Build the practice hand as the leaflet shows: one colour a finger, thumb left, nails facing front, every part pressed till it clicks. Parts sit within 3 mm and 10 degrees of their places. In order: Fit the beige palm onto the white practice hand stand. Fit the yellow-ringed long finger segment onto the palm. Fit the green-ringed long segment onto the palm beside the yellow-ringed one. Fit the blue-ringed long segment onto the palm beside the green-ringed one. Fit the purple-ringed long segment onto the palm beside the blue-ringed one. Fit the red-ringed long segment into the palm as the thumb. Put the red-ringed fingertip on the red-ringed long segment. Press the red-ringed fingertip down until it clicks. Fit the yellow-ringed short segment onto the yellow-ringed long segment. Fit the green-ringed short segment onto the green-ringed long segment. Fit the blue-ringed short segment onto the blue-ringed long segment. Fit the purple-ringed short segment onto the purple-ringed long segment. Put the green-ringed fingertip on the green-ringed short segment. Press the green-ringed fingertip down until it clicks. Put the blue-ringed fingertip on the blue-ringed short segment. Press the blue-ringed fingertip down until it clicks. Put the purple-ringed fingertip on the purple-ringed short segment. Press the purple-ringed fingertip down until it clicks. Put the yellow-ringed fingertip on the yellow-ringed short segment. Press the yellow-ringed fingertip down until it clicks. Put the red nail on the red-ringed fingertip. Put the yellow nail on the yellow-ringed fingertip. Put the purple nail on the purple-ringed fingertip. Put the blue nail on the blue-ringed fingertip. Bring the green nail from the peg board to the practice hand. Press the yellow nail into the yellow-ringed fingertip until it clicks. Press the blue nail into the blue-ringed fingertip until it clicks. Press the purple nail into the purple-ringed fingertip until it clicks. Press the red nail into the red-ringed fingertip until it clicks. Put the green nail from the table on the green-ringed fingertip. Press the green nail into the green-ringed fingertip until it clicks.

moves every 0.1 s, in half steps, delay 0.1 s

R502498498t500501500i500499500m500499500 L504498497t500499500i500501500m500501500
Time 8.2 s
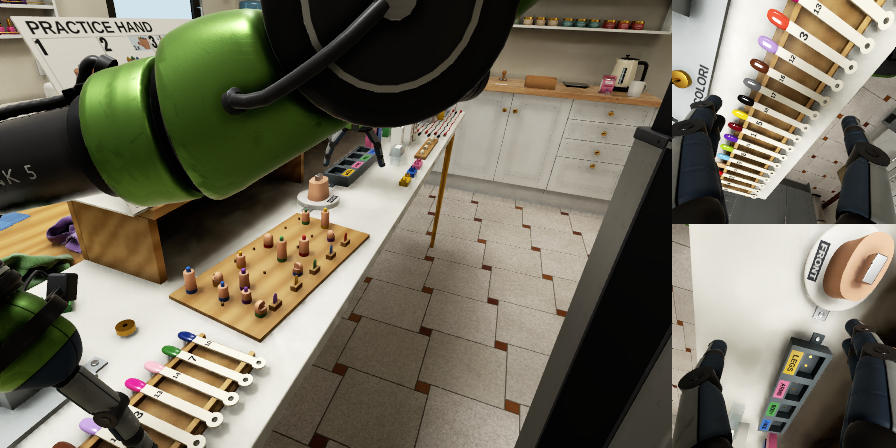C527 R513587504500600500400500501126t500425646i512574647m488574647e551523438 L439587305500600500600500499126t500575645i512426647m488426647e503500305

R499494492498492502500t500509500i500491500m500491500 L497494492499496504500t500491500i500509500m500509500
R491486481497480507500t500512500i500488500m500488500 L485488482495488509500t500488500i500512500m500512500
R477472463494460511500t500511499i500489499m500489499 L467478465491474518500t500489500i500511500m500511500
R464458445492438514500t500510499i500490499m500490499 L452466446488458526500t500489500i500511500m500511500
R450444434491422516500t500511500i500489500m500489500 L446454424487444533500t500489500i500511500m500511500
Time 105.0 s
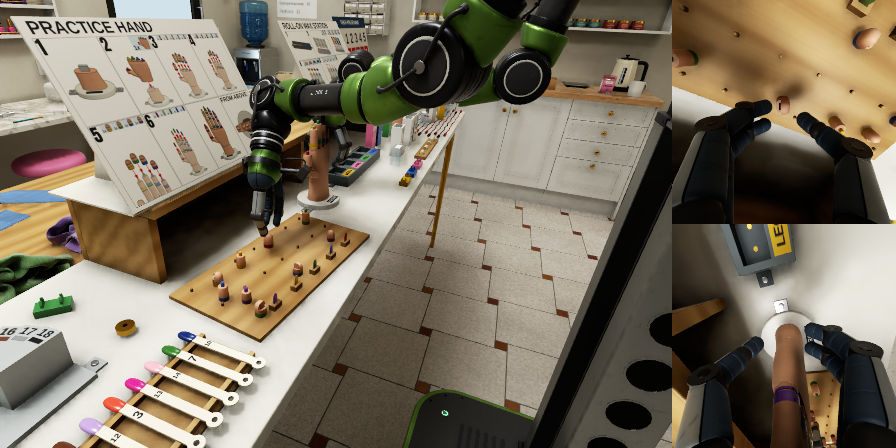C527 R495584500499600500586501449045t500469646i512531647m488531647e593525464 L467597426500600500481500402027t500523645i512479646m488479646e532514389

L500540500
L500536500500498500500
L500530500
L502518499
L502508499
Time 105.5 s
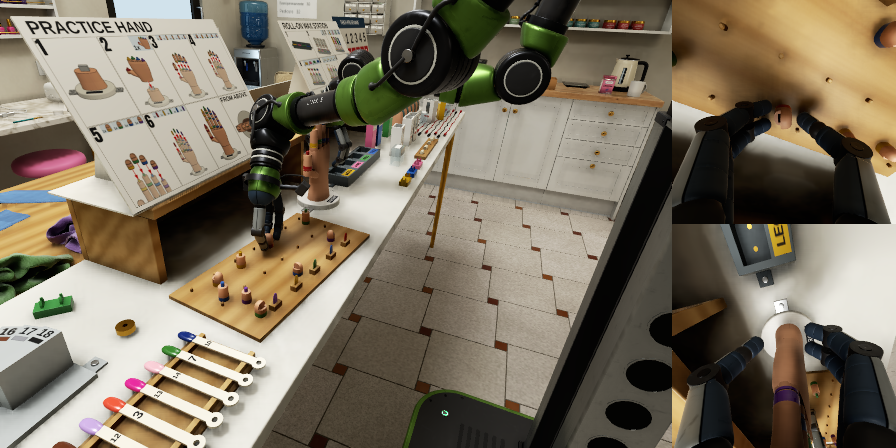C527 R495584500499600500586501449045t500469646i512531647m488531647e593525464 L467604426500600500482500402027t500523645i512479646m488479646e529512392

hold
Lt500497500i500503500m500504500
Lt500496500i500504500m500505500
Lt500496500m500505500
Lt500496500i500504500m500505500
Lt500496500i500504500m500505500
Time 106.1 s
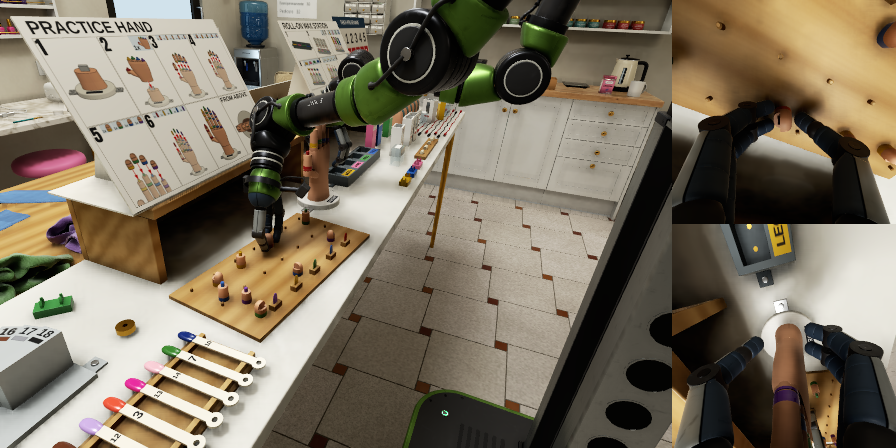C527 R495584500499600500586501449045t500469646i512531647m488531647e593525464 L467604426500600500482500402020t500519645i512482646m488483647e529512392

Lt500496500i500504500m500505500
Lt500496500i500504500m500505500
Lt500500501i500499500m500501500
Lt500494498i500504499m500505498
Lt500487494i500509496m500510495
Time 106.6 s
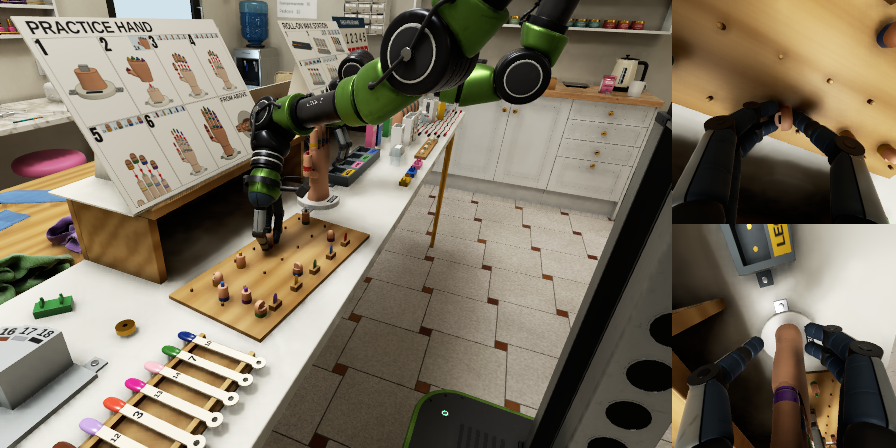C527 R495584500499600500586501449045t500469646i512531647m488531647e593525464 L467604426500600500482500402014t500517646i512485647m488487647e529512392

Lt500482491i500514494m500513494
hold
Lt500485493m500513495
Lt500486494i500514495
Lm500512495
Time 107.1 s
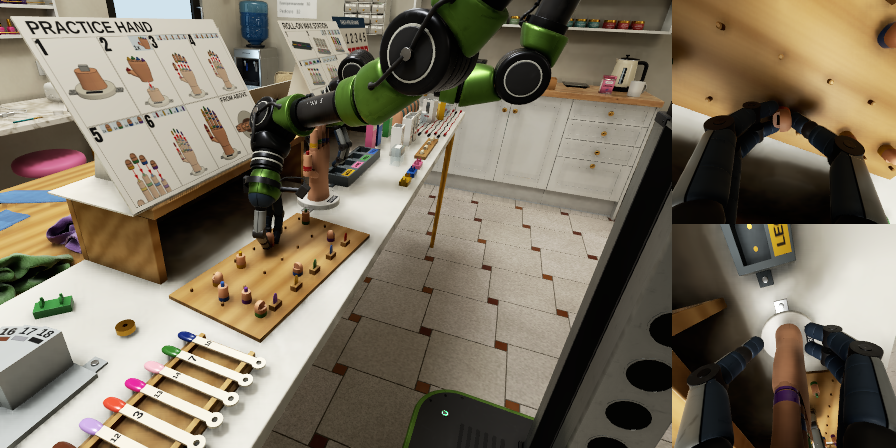C527 R495584500499600500586501449045t500469646i512531647m488531647e593525464 L467604426500600500482500402009t500513643i512486646m488489646e529512392

hold
L502496499
L502486499
L500470500
L501446502500504500500
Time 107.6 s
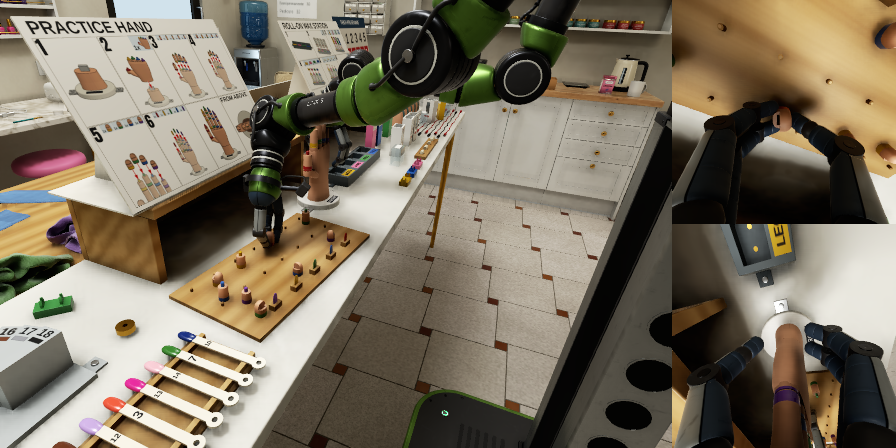C527 R495584500499600500586501449045t500469646i512531647m488531647e593525464 L467602426500600500482500402008t500513644i512486646m488490646e530513391

L504426509500512500500
L514418532498542501500
L523420559497572502500
L530430578495596503500t500487495i500515494
L533438586493606504500
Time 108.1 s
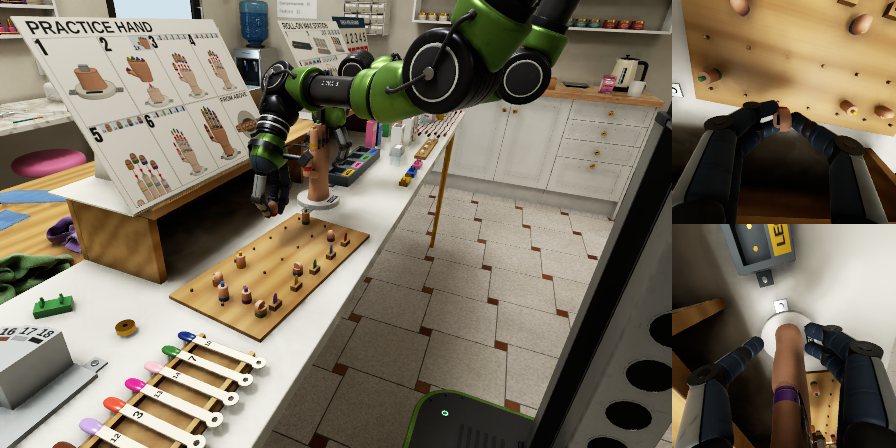C527 R495584500499600500586501449045t500469646i512531647m488531647e593525464 L469588433499600500455499411008t500513644i512486646m488490646e536516388

L533444589493610504500
L533444589492610503500
L531444587492610503500
L533446586491610501500
L531446587491608501500
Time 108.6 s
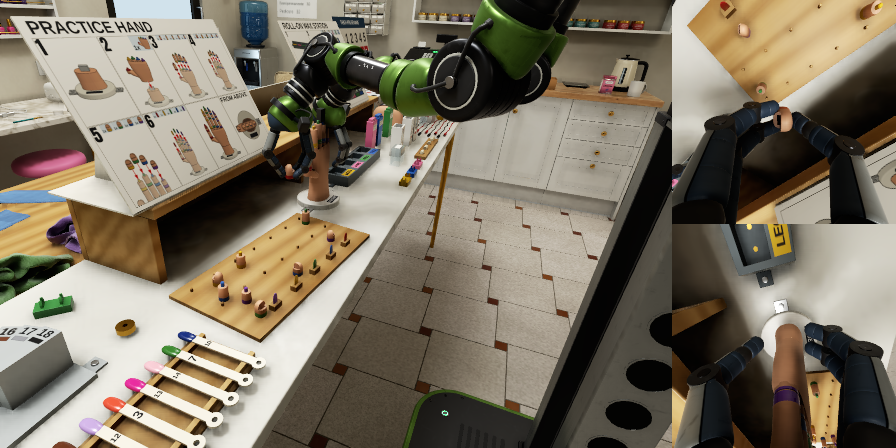C527 R495584500499600500586501449045t500469646i512531647m488531647e593525464 L476575452495600496404494474009t500514644i512486646m488490646e545519389

L530450585490606499500
L528460578491594501500
L524474566493578500500
L518488548494552499500
L513496534497528499500
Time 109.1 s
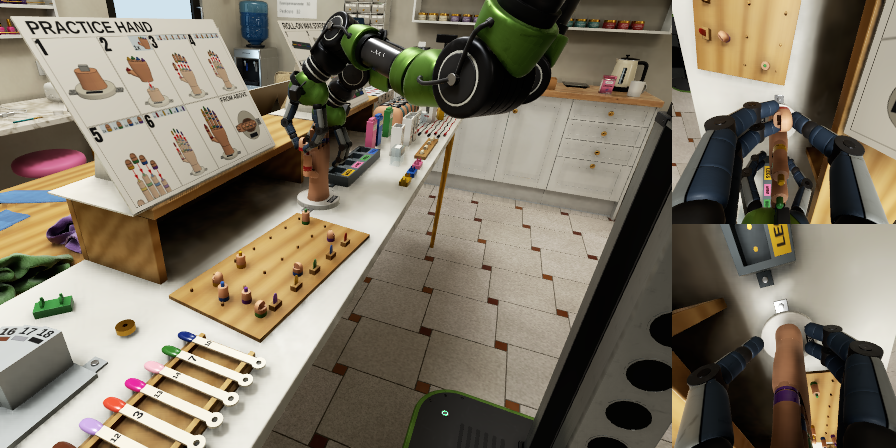C527 R495584500499600500586501449045t500469646i512531647m488531647e593525464 L483566471491599493412495547009t500514644i512486646m488490646e547518393

L510502522
L508504519502504499500
L505506511
L502508503
L502508499
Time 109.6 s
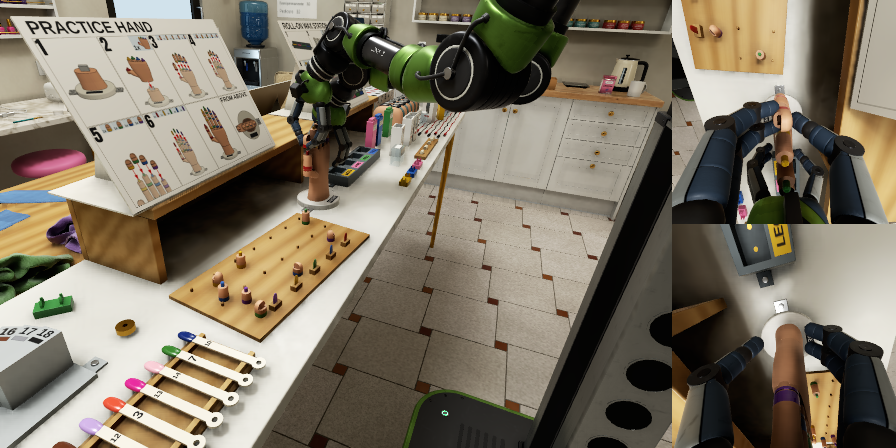C527 R495584500499600500586501449045t500469646i512531647m488531647e593525464 L484567475491599493415496552009t500514644i512486646m488490646e547517395

hold
hold
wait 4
L500500500499500503500
L500502500501498504500
L502504499501498504500
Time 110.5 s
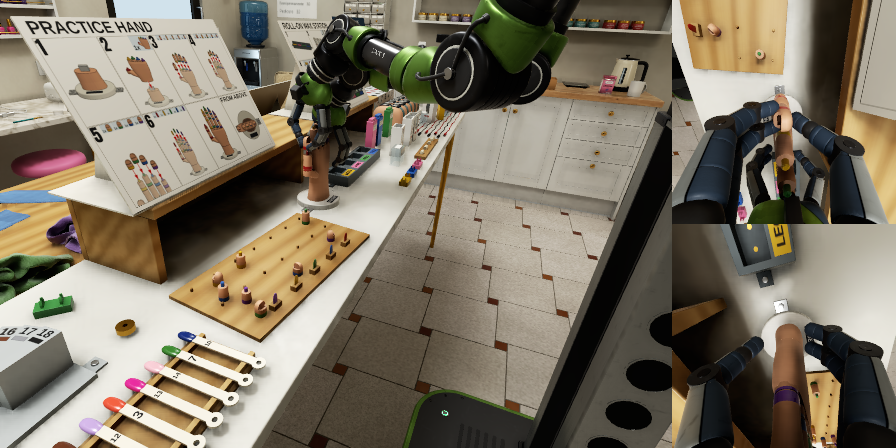C527 R495584500499600500586501449045t500469646i512531647m488531647e593525464 L484568475490599493414495552009t500514644i512486646m488490646e547517395

L502504499501498504500
L502506499501498504500i500515493m500510496
L502506499
L502510499
L502510499
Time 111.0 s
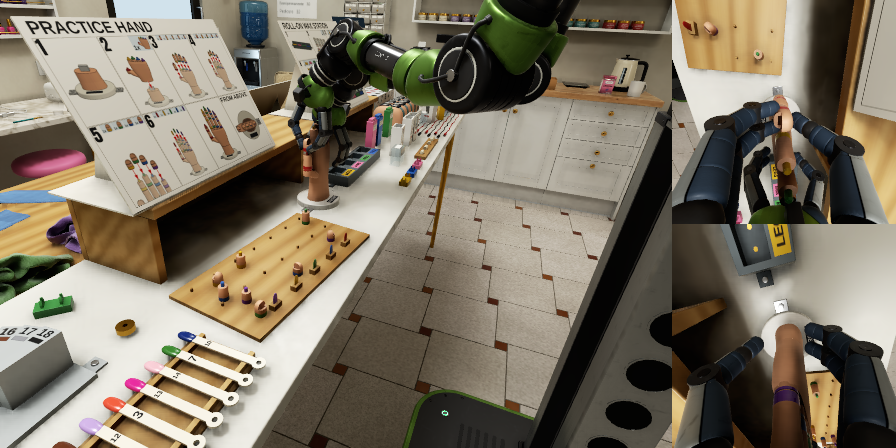C527 R495584500499600500586501449045t500469646i512531647m488531647e593525464 L484569475487599493414493550008t500514644i512487645m488490646e548518394

L502512499
L503514501
L503516501
L503518501
L503518501
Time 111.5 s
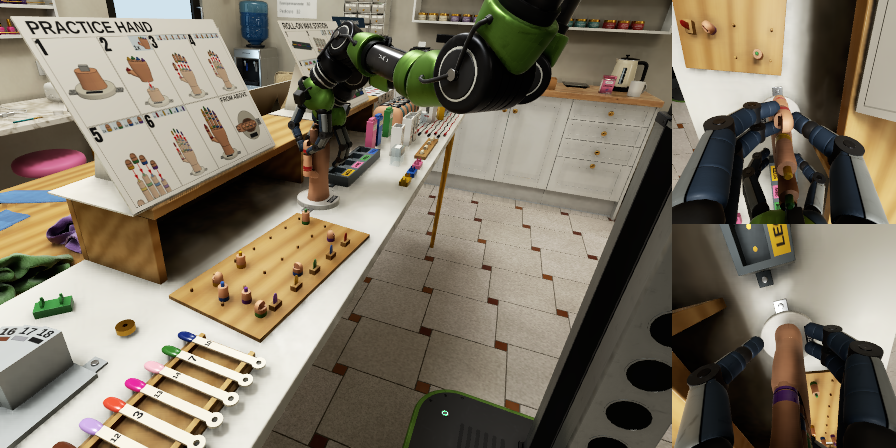C527 R495584500499600500586501449045t500469646i512531647m488531647e593525464 L484570475487599493414492550008t500514644i512487645m488491645e548518394

hold
hold
L500514500500500500500i500514495m500505499
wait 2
L500512500
L502510499
hold
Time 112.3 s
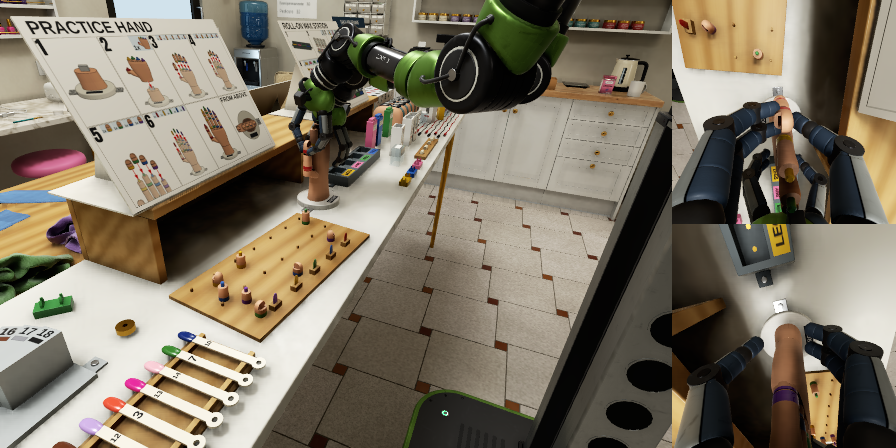C527 R495584500499600499586500449045t500469646i512531647m488531647e593525465 L484570475487599493414492550007t500514644i512487644m488493644e548518394

L502508499
hold
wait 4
L502506499t500493498i500508498m500502500
L502502496t500501500i500501500m500501500
L502500496t500501500i500499500m500498500
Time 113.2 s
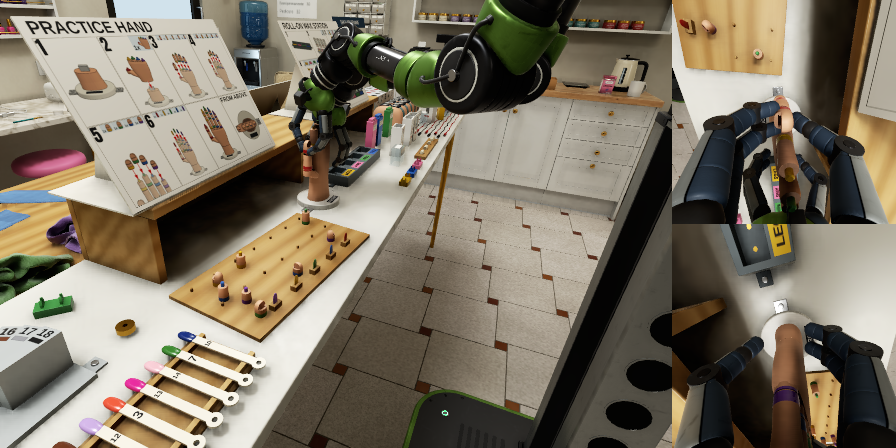C527 R495584500499600500586501449045t500469646i512531647m488531647e593525465 L484570475487599493414492550007t500514644i512487645m488493644e548518394

L501498497t500499500i500500499m500499500
Lt500500499i500499499m500498500
Lt500502499i500498500m500497500
Lt500513500i500487501m500481501
Lt500518501i500480501m500473502
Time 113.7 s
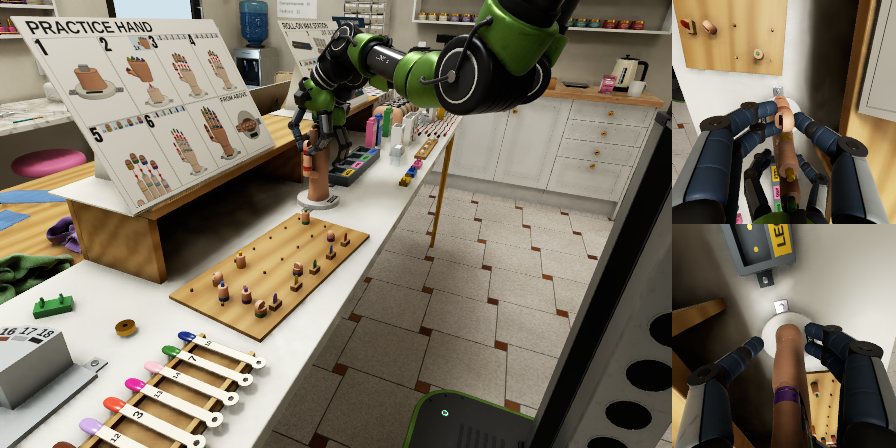C527 R495584500499600500586501449045t500469646i512531647m488531647e593525464 L484570474487599493414492550019t500520644i512482645m488488644e548518394

L502498499t500512501i500486501m500477502
Li500495501m500491501
Lm500500501
hold
hold
hold
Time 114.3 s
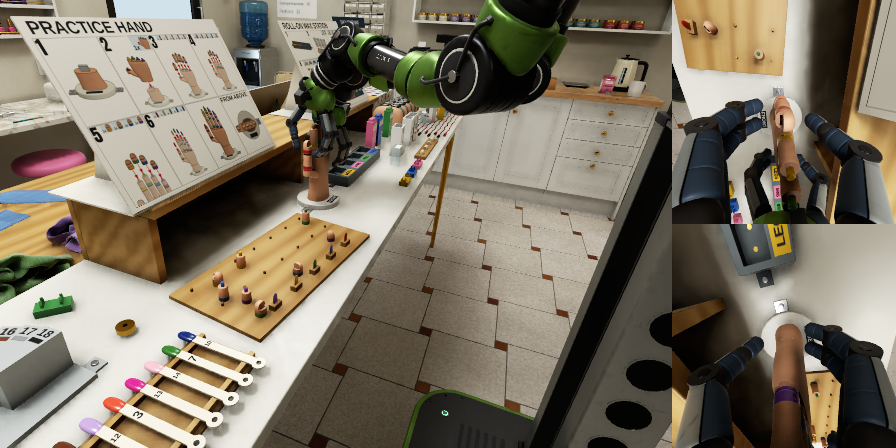C527 R495584500499600500586501449045t500469646i512531647m488531647e593525464 L485570474487599493414492550046t500532645i512469647m488469647e549518394

hold
L498514494502496496500
L496530491504492492500
L492552484508488487500
L488564482511484483500
L490566481511484483500
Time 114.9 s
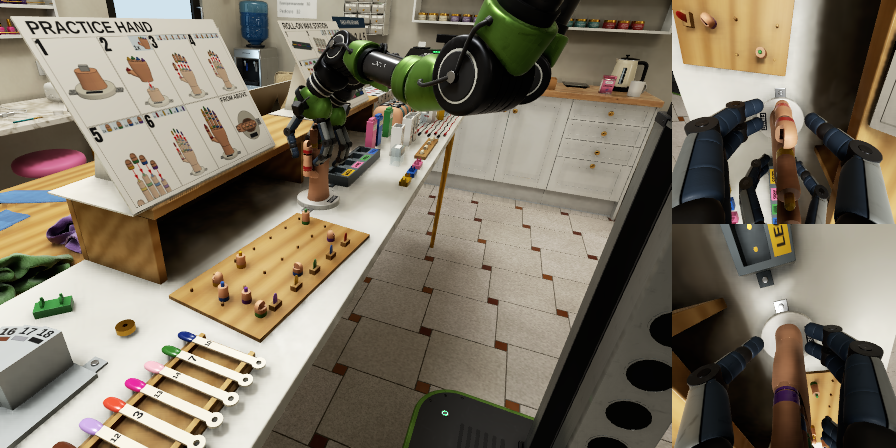C527 R495584500499600500586501449045t500469646i512531647m488531647e593525464 L484576473493600496411496546045t500532645i512469647m488470647e548518393

L493556486508488487500
L497542492
L499530496
L501522497500498500500
L501516497
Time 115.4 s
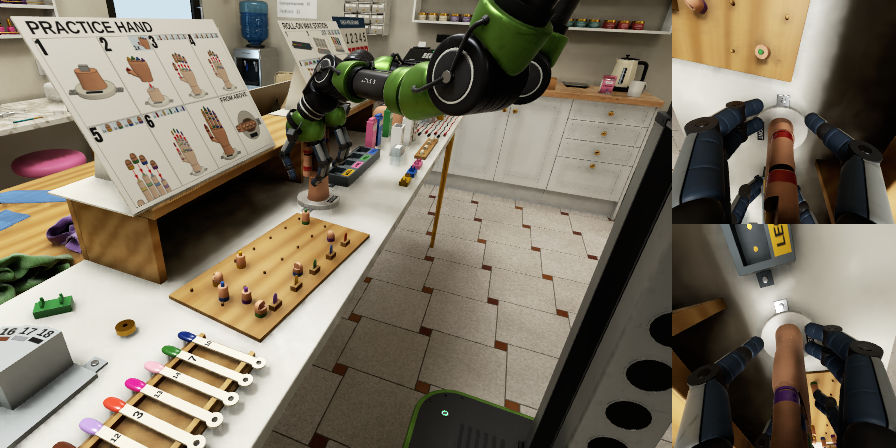C527 R495584500499600500586501449045t500469646i512531647m488531647e593525464 L483587471500600500408500539045t500532645i512469647m488470647e546518392

L500512500
L502510499
L503512498
L503514498
L502518496
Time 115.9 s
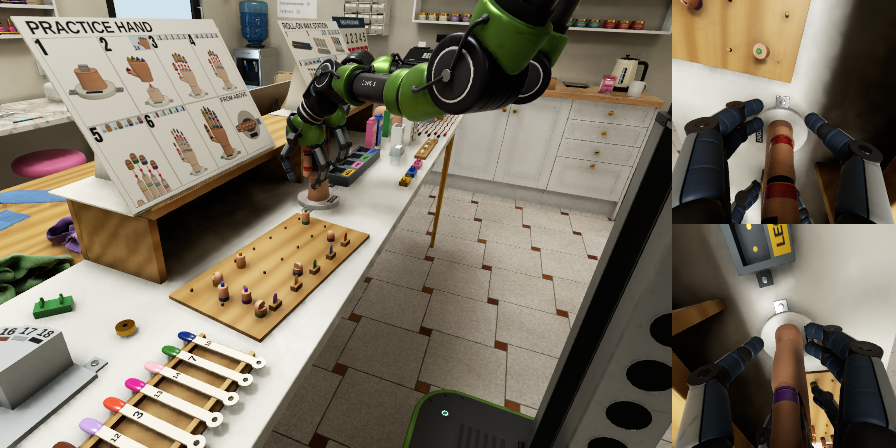C527 R495584500499600500586501449045t500469646i512531647m488531647e593525464 L483588471500600500408500539045t500532645i512469647m488470647e545518393

L504520495
hold
hold
hold
R504508499 L502506496
R504502499 L502498496
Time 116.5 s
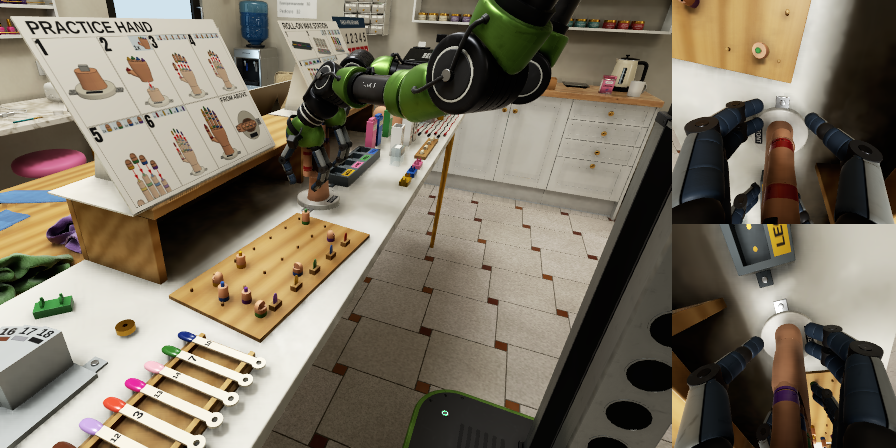C527 R495584500499600500586501449045t500469646i512531647m488531647e593525464 L483589471500600501408500539045t500532645i512469647m488470647e545518393

R504498499 L502490499
R503492501 L501482497
R506484508502504499500 L497474488
R513476520502510499500 L491470472
R524466544500520500500 L480470444
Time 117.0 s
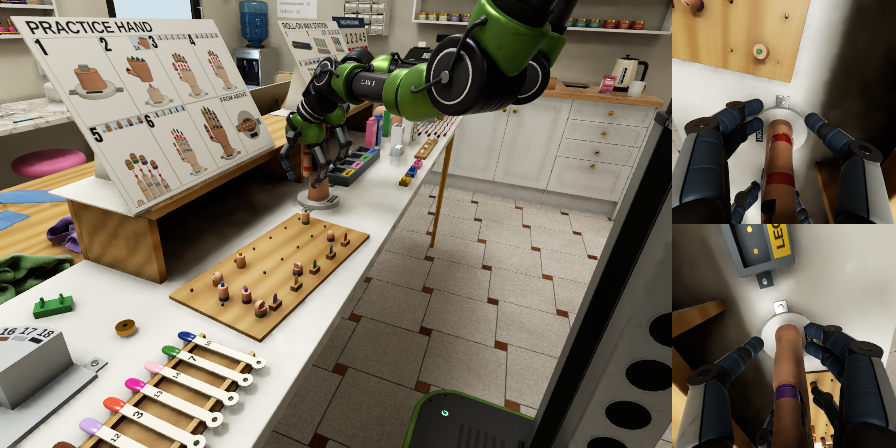C527 R495583501500600500585500448045t500469646i512531647m488531647e593526465 L482586470500600500408500539045t500532645i512469647m488470647e546519391

R538460564500528500500 L469474417500498500500t500496501i500504500m500505500
R553448573500534500500 L459484395500496500500t500490501i500505500m500506500
R565438572502536499500 L454498384500492500500t500495500i500505500m500506500
R572428565502534499500 L454510380500490500500t500494500i500505500m500506500
R576422557502530499500 L454516380500488500500i500505500
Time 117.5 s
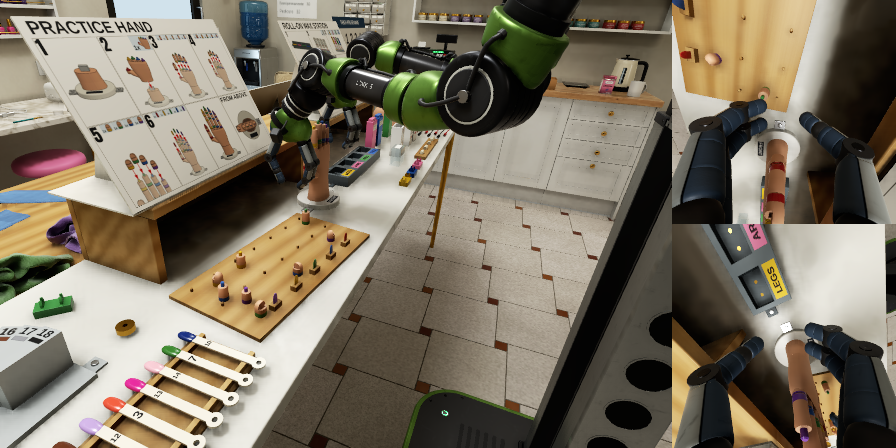C527 R506572515500600500571500430045t500469646i512531647m488531647e597526466 L474583451500600500407500536033t500525646i512474647m488476647e549523378

R579420553500530500500 L454518380500488500500t500496499i500502499m500502499
R579420551500530500500 L451520379500488500500t500491497i500506498m500507498
R579420553500530500500 L452520381498488501500t500499500i500502500m500501500
R578422552501528497500 L452520381498488501500t500502501
R574426550501526497500 L455520388498488501500i500499501
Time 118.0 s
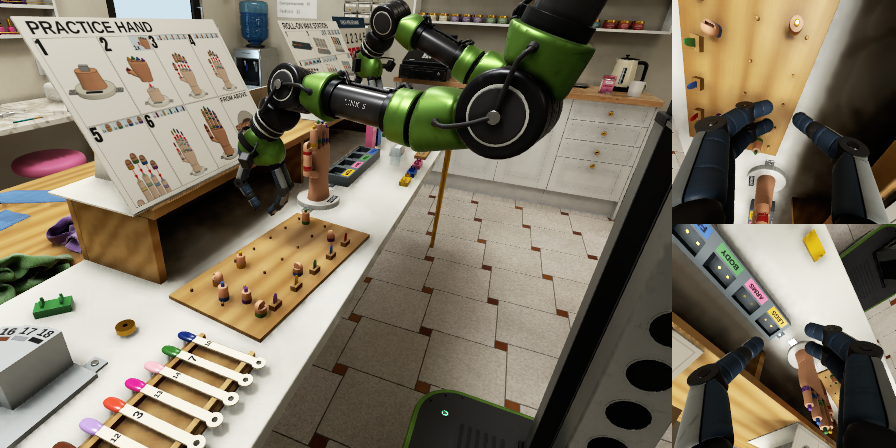C527 R521557526499600500555500417045t500469646i512531647m488531647e600527466 L464587427501600500404500528020t500518644i512480646m488482646e550525370

R566432545501524497500 L462522400500490500500
R551448533502520499500 L475528430m500499500
R534464523502514499500 L486530461498496501500
R519480511 L496522486498498501500
hold
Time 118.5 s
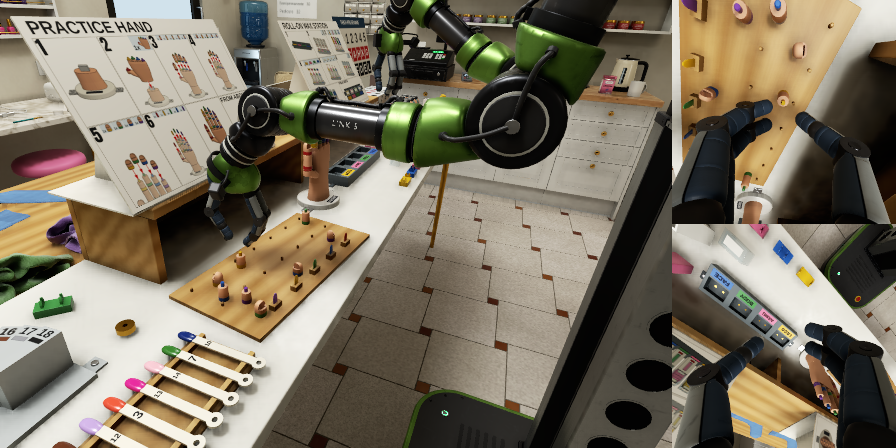C527 R534543535500600500540501408045t500469646i512531647m488531647e600526469 L457593408501600500402501522025t500522646i512479646m488479647e550526366

L502502499
hold
hold
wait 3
L502510499
L502522499501500502500
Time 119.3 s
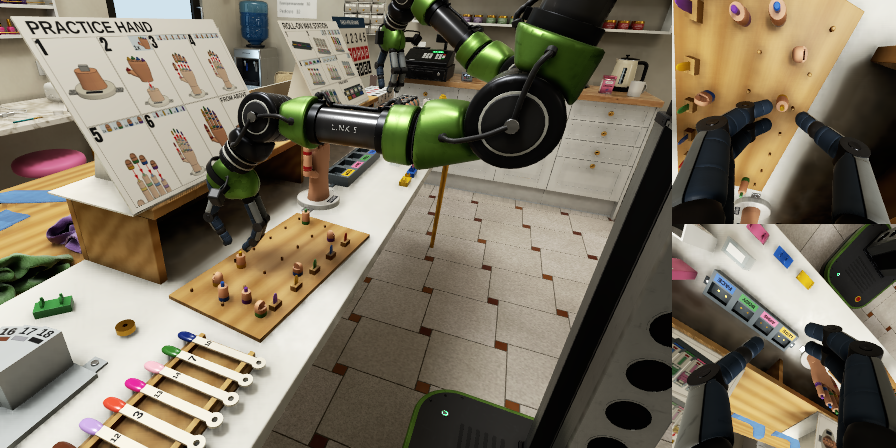C527 R535542536500600501539500408045t500469646i512531647m488531647e600526469 L456594408500600499402500522025t500522646i512479646m488479647e550526366

L502532496
L502536496
L503534498
L502528499
L502518499
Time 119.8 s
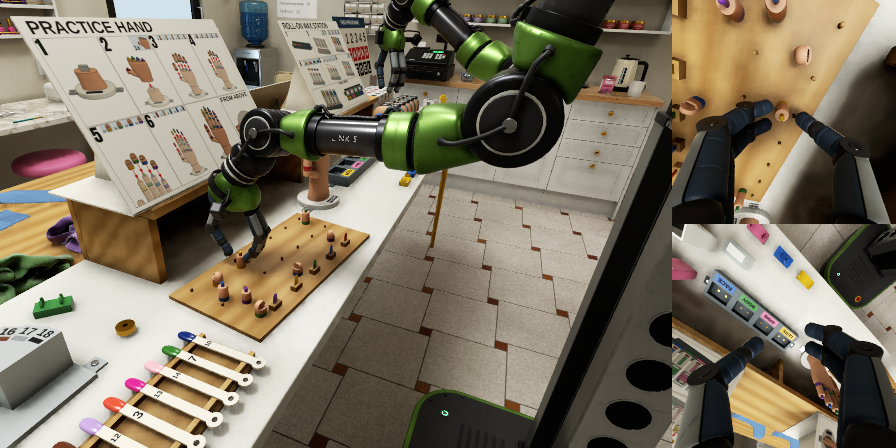C527 R535542536500600501539500408045t500469646i512531647m488531647e600526469 L457601407500600500402500522025t500522646i512479646m488479647e549526366

hold
hold
Lt500496500i500504500m500504500
Lt500495500i500505500m500505500
Lt500495500i500505500m500505500
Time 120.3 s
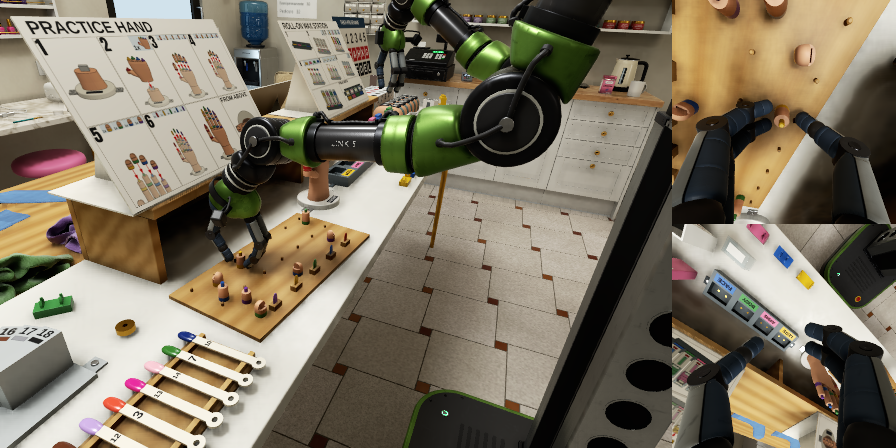C527 R535542536500600501539500408045t500469646i512531647m488531647e600526469 L456603407500600500402500522024t500521646i512480646m488480647e549525366

Lt500495500i500505500m500505500
Lt500495500i500505500m500505500
Lt500495500i500505500m500505500
Lt500495500i500505500m500505500
Lt500496499i500502499m500502499
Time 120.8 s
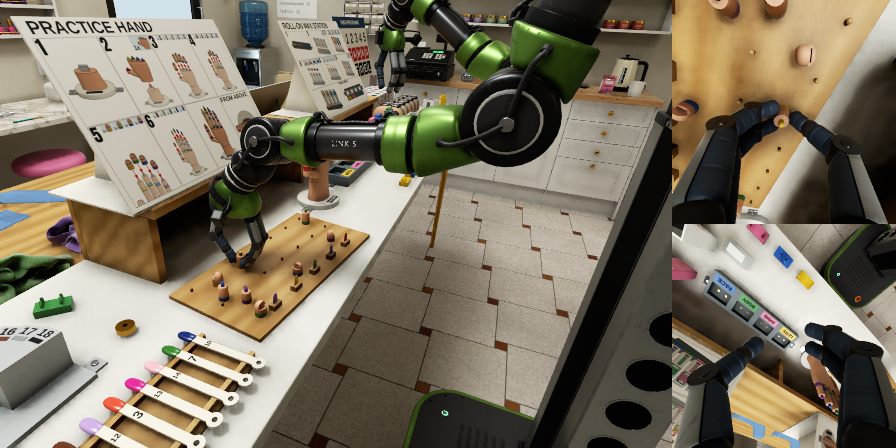C527 R535542536500600501539500408045t500469646i512531647m488531647e600526469 L456602407500600500402500522009t500513646i512487647m488487647e549525366

Lt500490495i500507497m500507497
Lt500484491i500512494m500512494
Lt500483491i500514494m500514494
Li500515494m500515494
hold
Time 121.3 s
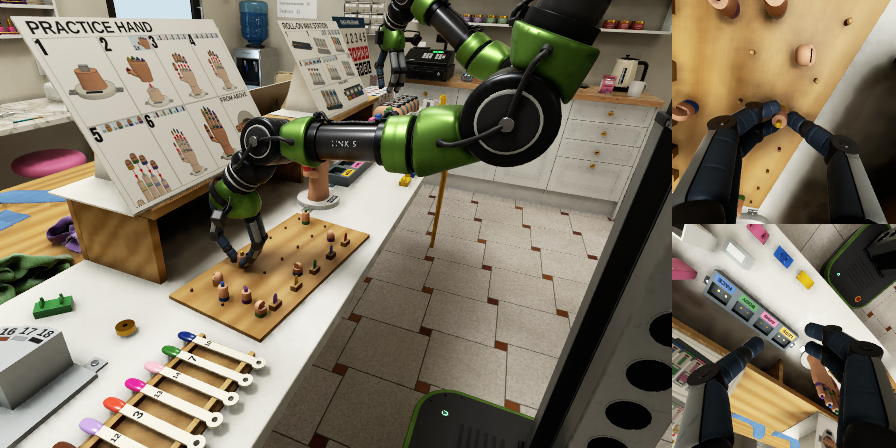C527 R535542536500600501539500408045t500469646i512531647m488531647e600526469 L457603407500600500402500522005t500510644i512488646m488488646e549525366

hold
L502484499m500514494
L502468499
L503444501
L506424508502502499500
L515412533501506497500
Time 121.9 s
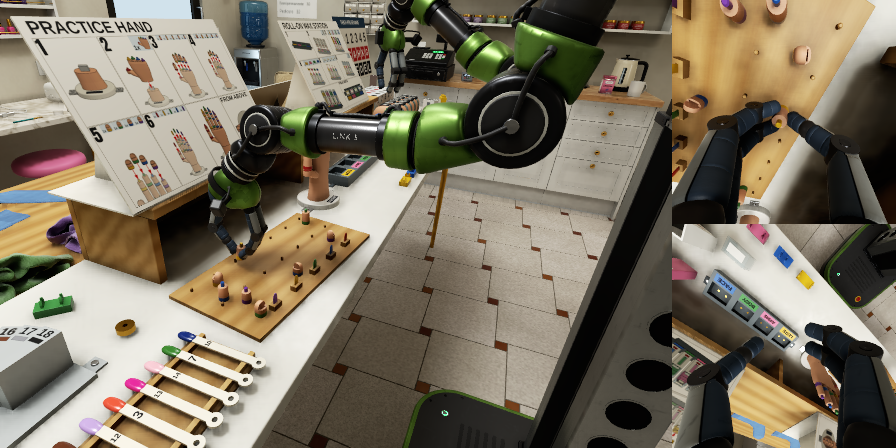C527 R535542536500600501539500408045t500469646i512531647m488531647e600526469 L457596408500600500402500522005t500510644i512488646m488488646e550526366

L526410562499512498500
L536418587499518498500
L540424600499520498500
L544428605498522497500
L544430605498522497500
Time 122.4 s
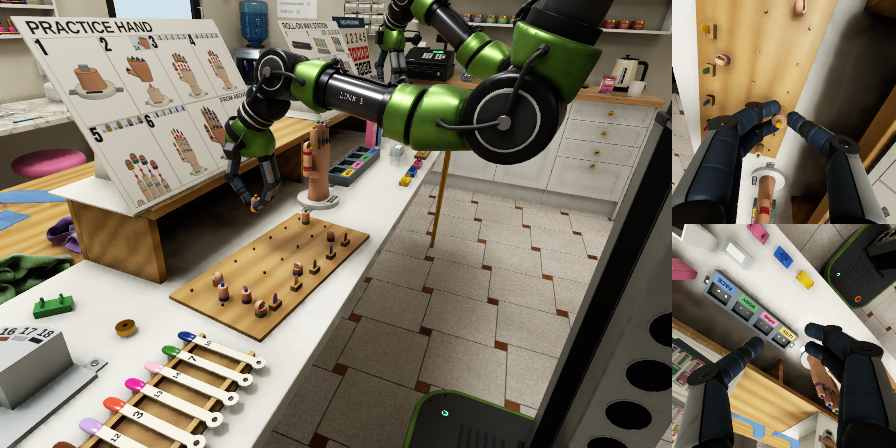C527 R535542536500600501539500408045t500469646i512531647m488531647e600526469 L463578423500600499405501532005t500510644i512488646m488488646e551526368

R502498499 L545432604498522497500
L544430605498520497500
L544430605499520496500
L544430605499520496500
L545432604501522497500
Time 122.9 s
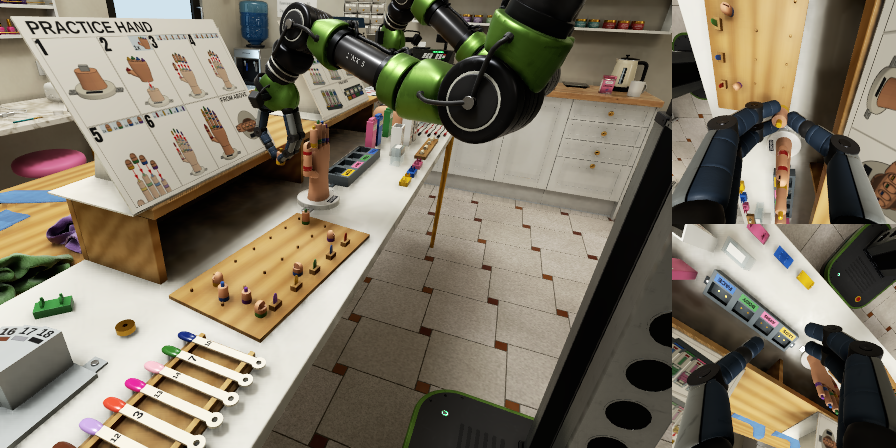C527 R535542536500600501539500408045t500469646i512531647m488531647e600526469 L473562450502600497413504548005t500510644i512488646m488488646e546522381

L545434604499522498500t500485493i500515493
L546442609499520498500
L546452609501518497500
L544472603501514497500
L539490587501510497500
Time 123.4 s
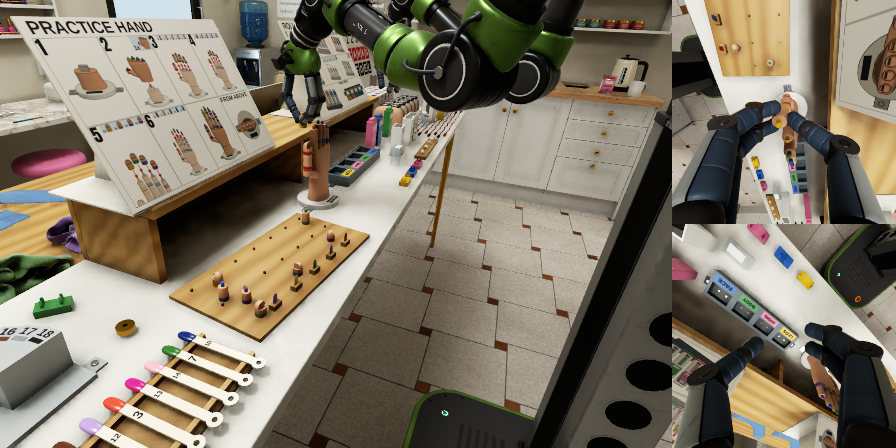C527 R535542536500600501539500408045t500469646i512531647m488531647e600526469 L483550474503600496421505561005t500510644i512488646m488489646e542515396

L527504559
L515510533
L507508510
hold
L501500497
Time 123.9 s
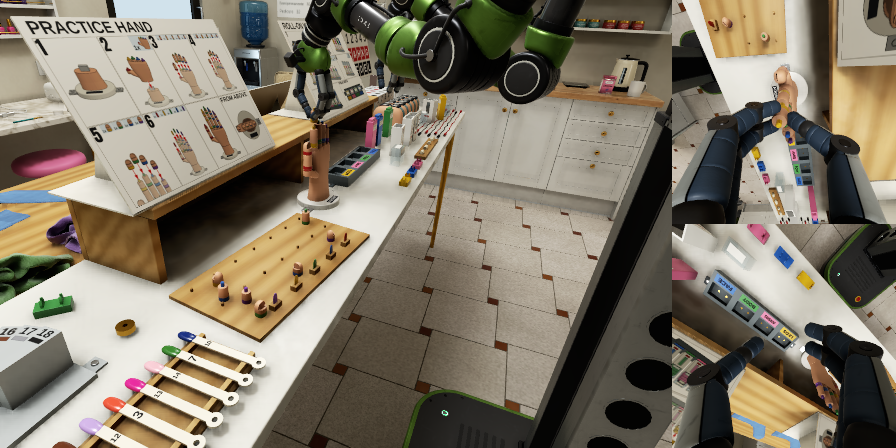C527 R535542536500600500539500408045t500469646i512531647m488531647e600526469 L487552482504600495422506562005t500510644i512488646m488488646e542513401

hold
hold
hold
hold
Lt500486494m500515493
hold
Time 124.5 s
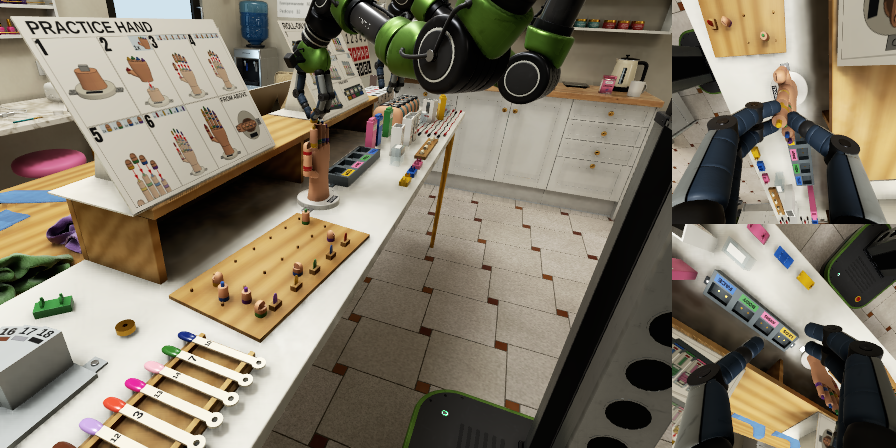C527 R535542536500600500539500408045t500469646i512531647m488531647e600526469 L486552482504600496422506562005t500510644i512488646m488489646e542513401

L501498494
L501498494
L501498494
hold
hold
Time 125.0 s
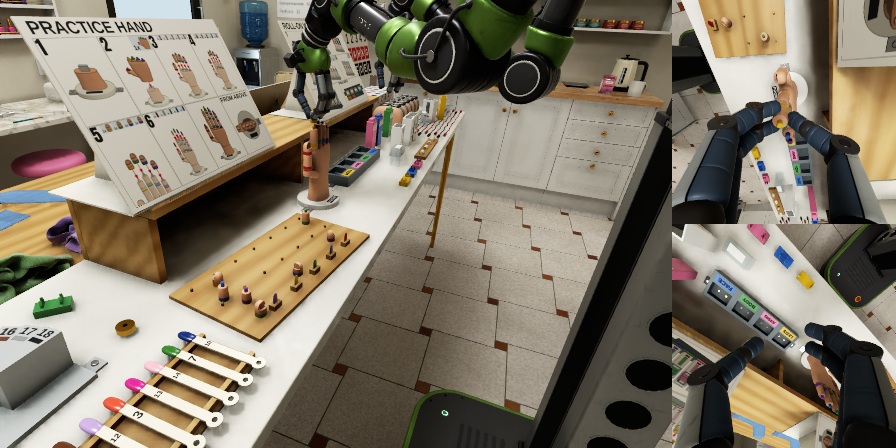C527 R535542536500600500539500408045t500469646i512531647m488531647e600526469 L486552482504600496422506562005t500511645i512488646m488489646e542513401

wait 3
L502500496
L502502496
L502504496
L502504496
L502506496
L501508497
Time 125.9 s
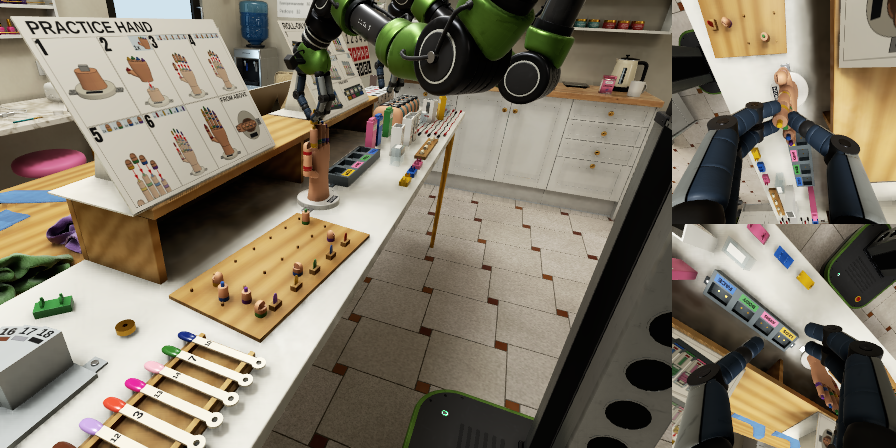C527 R535542536500600500539500408045t500469646i512531647m488531647e600526469 L487553482504600496422506562005t500511645i512488646m488489646e542513400

L501510497
L501512497
L502512496
L502510496
L503508498
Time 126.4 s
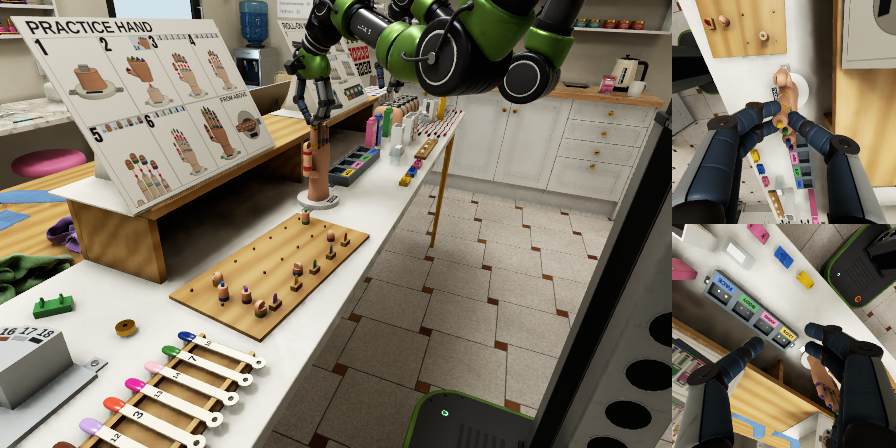C527 R535542536500600500539500408045t500469646i512531647m488531647e600526469 L487555482504600496422506562005t500511645i512488646m488489646e542513400

L503510498
L503514498
L503516498
L503518498
hold
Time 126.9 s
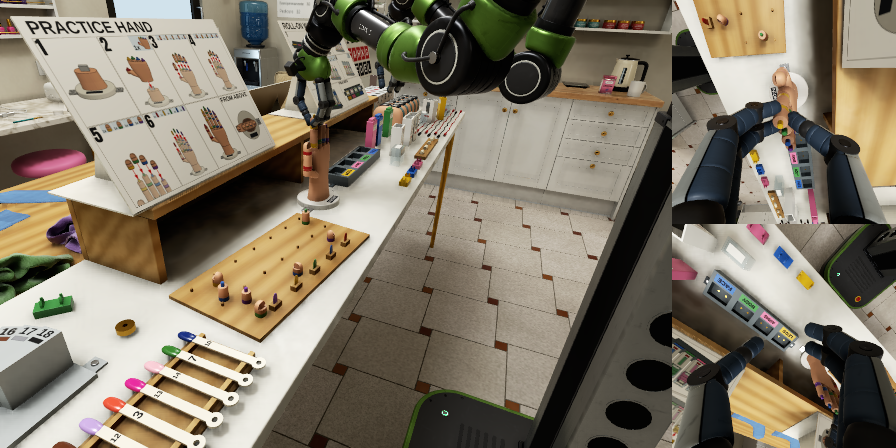C527 R535542536500600501539501408045t500469646i512531647m488531647e600526469 L487556482504600496422505562005t500511645i512488646m488490646e542513400

hold
L504508495
L502500496t500489496i500512496m500510496
L502498496t500496499i500504499m500503499
L502496496t500501500i500499500m500499500
L502496496t500502500i500498500m500498500
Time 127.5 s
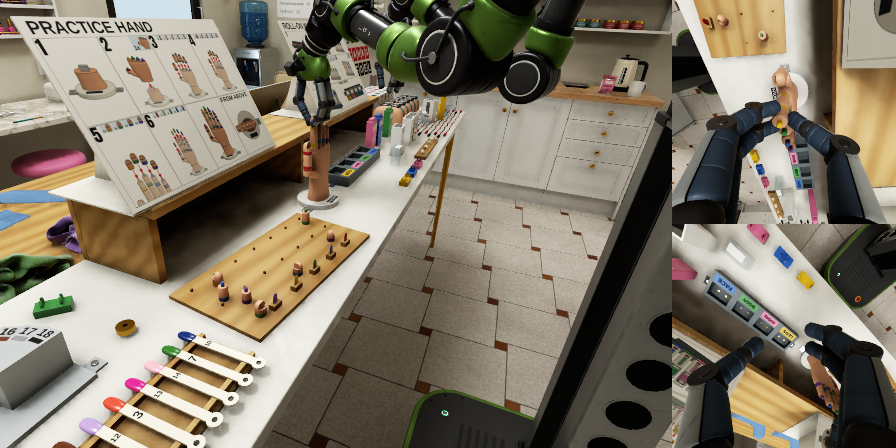C527 R535543536500600500539500408045t500469646i512531647m488531647e600526469 L486556482504600496422506562006t500511645i512488646m488489646e542513400

L502494496t500503499i500497499m500498499
L502480496t500504500i500496500m500497500
L501466494t500508500i500493500m500493500
L501456483t500507501i500495501
L498462465498496501500
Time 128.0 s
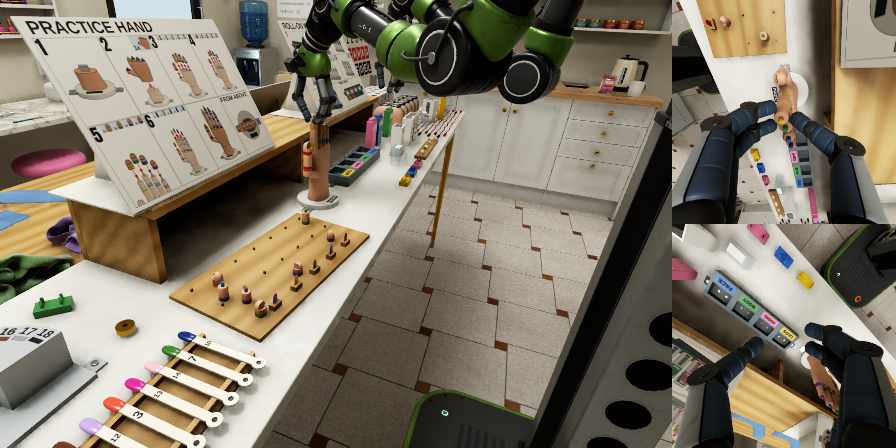C527 R535542536500600500539500408045t500469646i512531647m488531647e600526469 L487552482504600496422506562020t500519645i512481646m488483646e542513400

L497486435498490501500
L495516412499482503500t500501500m500498501
L496554407501474502500
L495582417502466503500
L497602435502462503500
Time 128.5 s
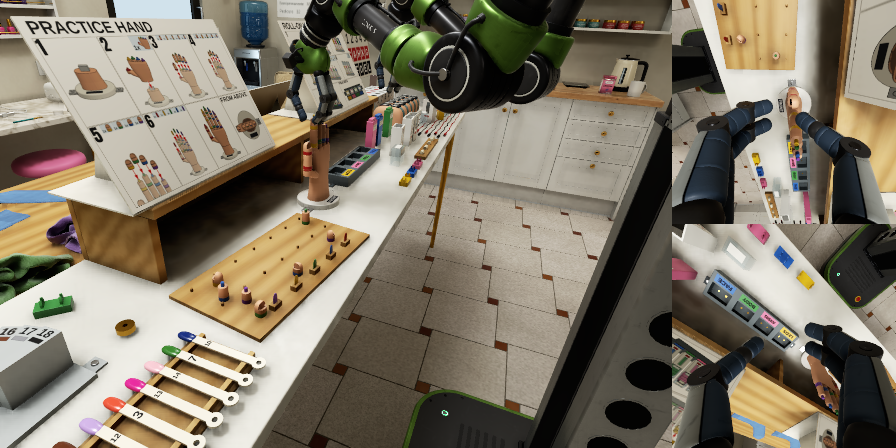C527 R535542536500600500539500408045t500469646i512531647m488531647e600526469 L486552469503600496417505555026t500522645i512479647m488479647e545518392

L499612448501460504500
L499616455502460503500
L498616458502460503500
L499606462502466503500
L499590469502472503500
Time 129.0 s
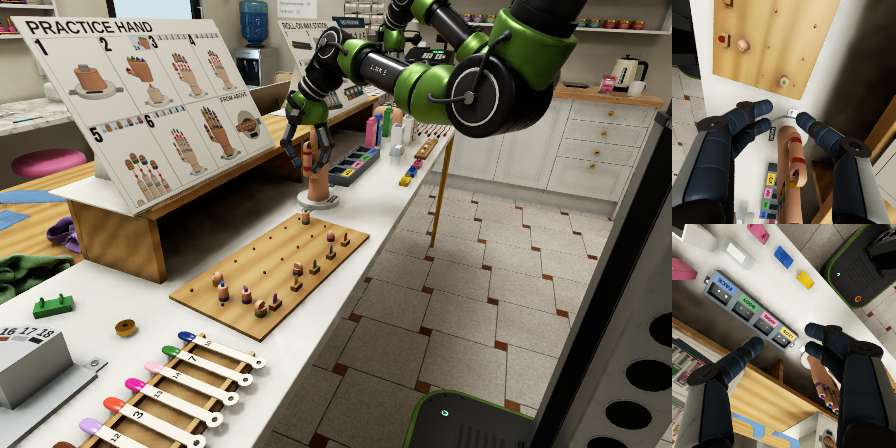C527 R535542536500600500539500408045t500469646i512531647m488531647e600526469 L485577457502600498404502528026t500522645i512479647m488479647e551523382

L501570480
L502550489501492502500
L502526496
L502510499
hold
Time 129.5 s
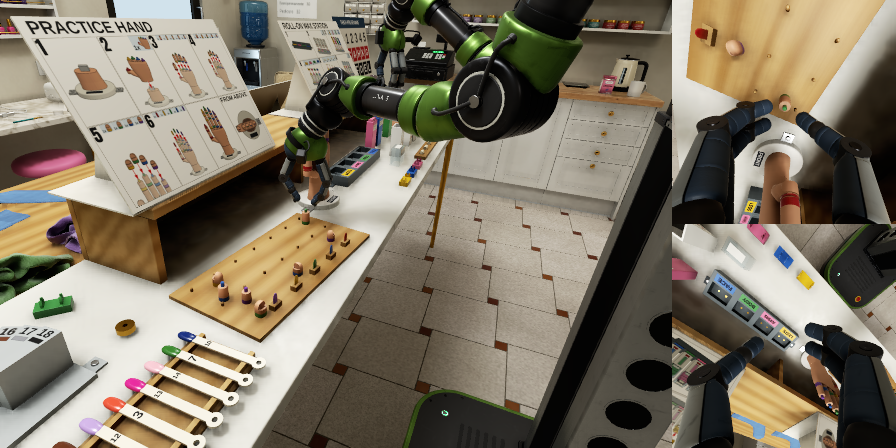C527 R535542536500600501539500408045t500469646i512531647m488531647e600526469 L485592453501600499401501515026t500522645i512479647m488479647e552523381

hold
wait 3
L499510498
L497524499501500502500
L497536499
L498540501
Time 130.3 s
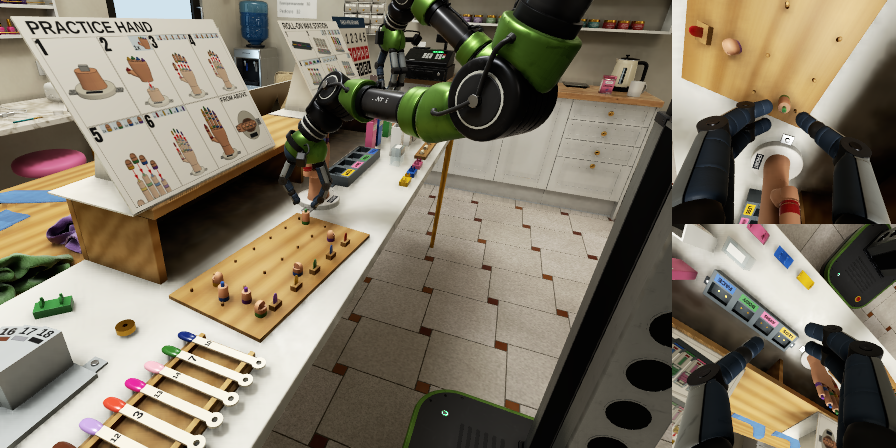C527 R535542536500600500539500408045t500469646i512531647m488531647e600526469 L484594453501600499401501515026t500522645i512479647m488479647e551523381

L500536500
L502530499
hold
hold
L502500499
